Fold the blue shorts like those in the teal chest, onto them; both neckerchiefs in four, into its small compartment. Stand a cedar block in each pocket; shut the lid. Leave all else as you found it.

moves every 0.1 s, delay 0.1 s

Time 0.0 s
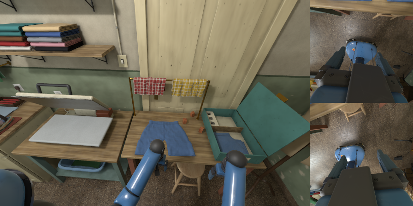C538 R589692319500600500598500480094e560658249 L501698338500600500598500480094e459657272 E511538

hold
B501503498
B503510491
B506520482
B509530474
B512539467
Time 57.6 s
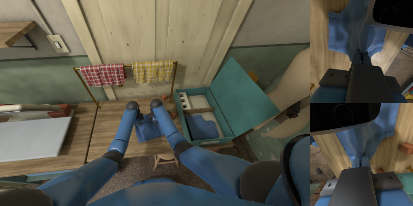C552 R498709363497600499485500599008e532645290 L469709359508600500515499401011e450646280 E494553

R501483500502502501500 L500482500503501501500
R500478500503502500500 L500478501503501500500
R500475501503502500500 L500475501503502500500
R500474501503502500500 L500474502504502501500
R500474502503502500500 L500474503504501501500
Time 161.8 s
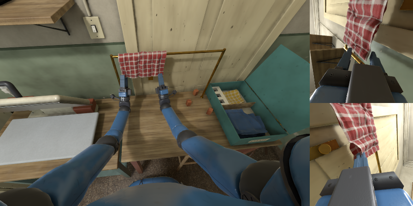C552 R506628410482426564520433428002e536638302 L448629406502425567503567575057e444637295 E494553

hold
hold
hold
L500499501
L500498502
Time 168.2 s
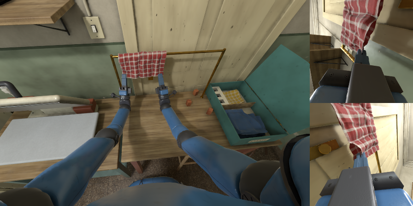C552 R506628409482426564520433428002e536639301 L448629409502426567503567574002e445633300 E494553

R501500493 L502499485
R501501492498499500500 L502499483498500501500
R501500493 L501499484
R501500494499500500500 L501500487499499500500
R500501496 L501500492
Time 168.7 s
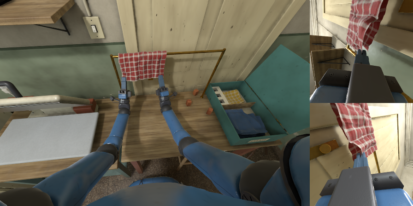C552 R507628406482427566520431430002e538643295 L449629401503428569502569572002e444643286 E494553

R500501498 L500500496
hold
hold
hold
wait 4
B496501500
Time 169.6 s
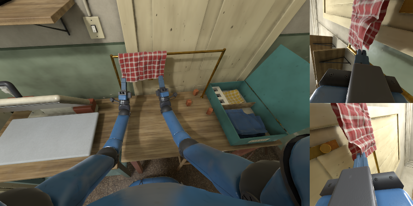C552 R507629405482427566520431430002e538644294 L449629400502428569502569572002e444644284 E494553

B483501500
B467500500
R500496494500500500500 B456499500
B455500500
B463500500
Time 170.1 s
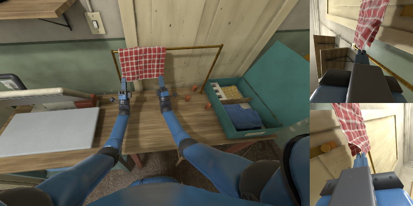C552 R506629405482428567520431430002e538644294 L449629400502427569502569573002e444644285 E494553

R500501501 B479500500
hold
hold
hold
hold
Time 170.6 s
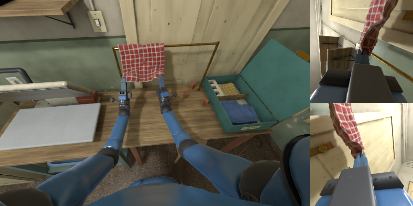C553 R507630404482428567520430431002e538644291 L449630399502428569502569572002e445644282 E494553

hold
L501495493500500500500
hold
hold
hold
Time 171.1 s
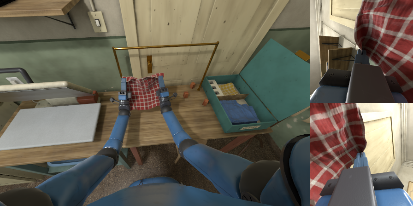C552 R507629405482428567520431431002e538644294 L449629400502428569502569572002e444644284 E494553

hold
hold
hold
hold
hold
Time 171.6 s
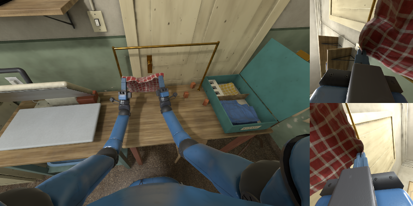C552 R507629405482428567520431431002e538644294 L449629400502428569502569572002e444644284 E494553

hold
hold
hold
hold
hold
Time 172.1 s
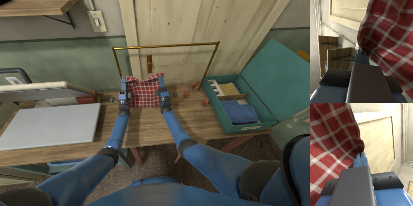C552 R507629405482428567520431431002e538644294 L449629400502428569502569572002e444644284 E494553

hold
L500500500
hold
hold
hold
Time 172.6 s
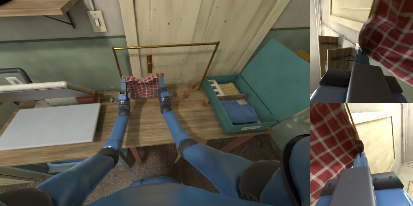C552 R507629405482428567520431431002e538644294 L449629400502428569502569572002e444644284 E494553

hold
hold
hold
hold
hold
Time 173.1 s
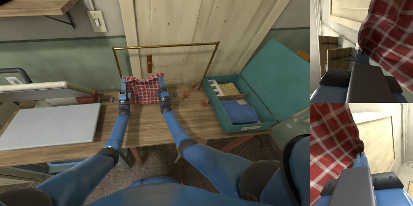C552 R507629405482428567520431431002e538644294 L449629400502428569502569572002e444644284 E494553

hold
hold
hold
hold
hold
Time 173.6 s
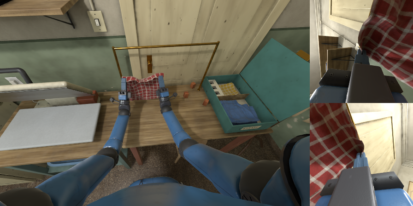C552 R507629405482428567520431431002e538644294 L449629400502428569502569572002e444644284 E494553

hold
hold
hold
hold
hold
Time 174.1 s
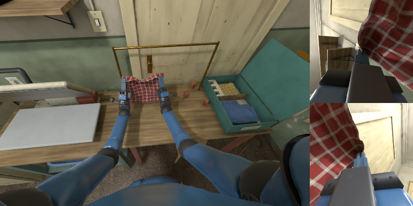C552 R507629405482428567520431431002e538644294 L449629400502428569502569572002e444644284 E494553

hold
hold
R500500499497500499500 L500500499497500500500
R500501498493500498500 L500501498493500500500
R501501497490500497500 L500502496489500500500
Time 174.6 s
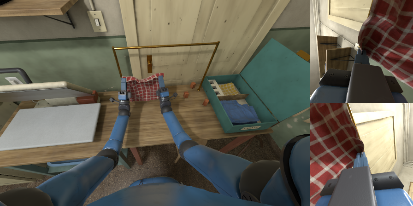C552 R507629405481432570519427434002e539646290 L449629399502432573502573568002e444646280 E494553

R501500495487500496500 L501501494486501501500
R501500494486500496500 L501501494485501501500
R500501494486500496500 L500501494485500500500
R500501494486499496500 L500501494485500500500
R501501493485499495500 L501501493485500501500
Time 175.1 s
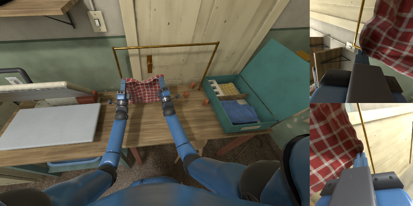C552 R507630402476453585513411455002e543652276 L449630397504454589502589546002e444652265 E494553

R501501492485500495500 L501501492485500501500
R501500491486500496500 L501501491485500500500
R501500491486500496500 L501500490485501500500
R501500490486500496500 L501500490485501501500
R501500490485499496500 L501500490485500501500
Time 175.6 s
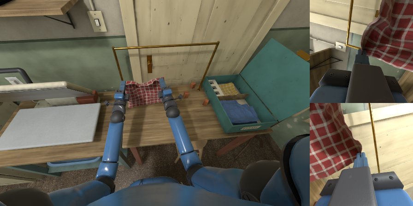C552 R507630397473481594505402481002e545654266 L450630392505481598501598519002e443654255 E494553

R501500490485499496500 L501501490485500501500
R501501488486500495500 L501500489485500501500
R501501487486500495500 L501500488485500501500
R501500487485499496500 L501500487485500500500
R501500487485499496500 L502500486485501500500
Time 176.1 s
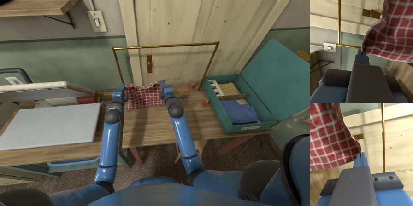C552 R508630391471509595497400509002e546654264 L450630385505509599500600491002e443655253 E494553

R502500486486500496500 L502500486485501501500
R503500485486500496500 L503501486485501501500
R504501484485500495500 L504501485485501501500
R505501484485500495500 L505501483485501501500
R506501482486500496500 L506501482485502501500
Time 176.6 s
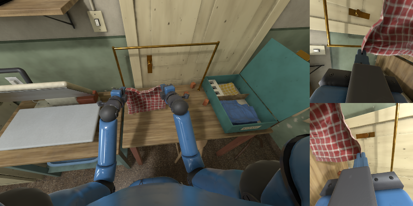C552 R510630382473537589489407535002e545654267 L452630376507537593497593464002e444654256 E494553

R507501480486500496500 L507502480485502501500
R509503477486500496500 L509502477486502501500
R510503475487500496500 L511503474486503501500
R511503474489501496500 L511503474488503501500
R510503474490501497500 L510502474490503501500
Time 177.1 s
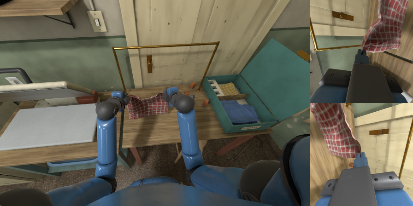C552 R515631369477559578483419556002e544653269 L457632363510559580493581441002e445653260 E494553

R509503474493500498500 L509503475493503501500
R508503475495500499500 L508503476495503501500
R506503480497500499500 L506502480497502500500
R504501486498500499500 L504501486498502500500
R501501493 L502501493
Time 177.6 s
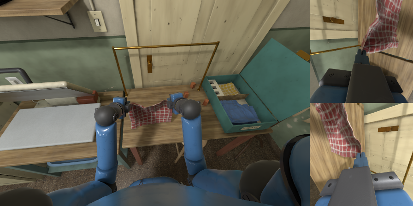C552 R519633357479566572481425563002e546654265 L461633352512566574489575435002e445654256 E494553

R500501499
R500500501
hold
hold
hold
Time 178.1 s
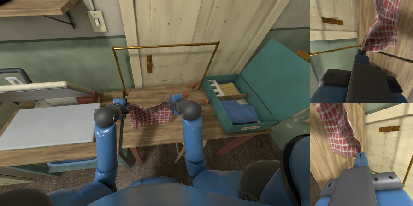C552 R519633357479566572481425563002e546654264 L461633351513566574489575435002e445654255 E494553

hold
R501499499 L501500499
hold
R500500500
hold
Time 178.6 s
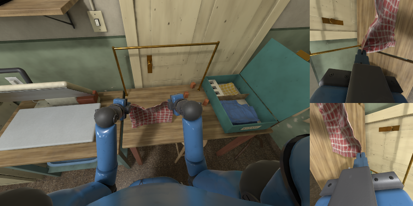C552 R519633357479566572481425563002e546654264 L461633351513566574489575435002e445654255 E494553

hold
hold
hold
hold
hold
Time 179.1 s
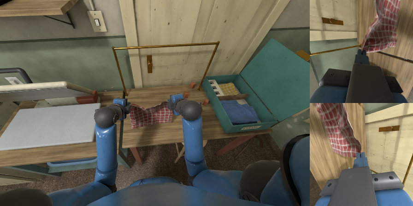C552 R519633357479566572481425563002e546654264 L461633351513566574489575435002e445654255 E494553

hold
hold
hold
hold
hold
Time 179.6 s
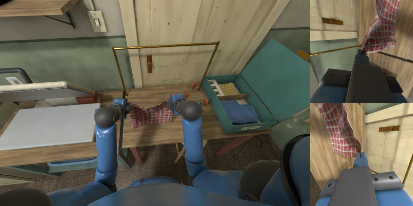C552 R519633357479566572481425563002e546654264 L461633351513566574489575435002e445654255 E494553

hold
hold
hold
hold
hold
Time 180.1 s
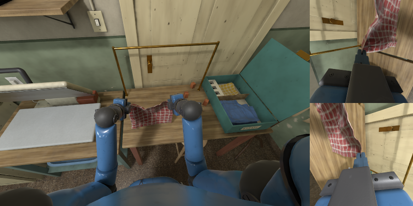C552 R519633357479566572481425563002e546654264 L461633351513566574489575435002e445654255 E494553

hold
hold
hold
R502500500 L498499500
R504500500500501500500 L496499500500499500500
R506500500500502500500 L495500499499498500500
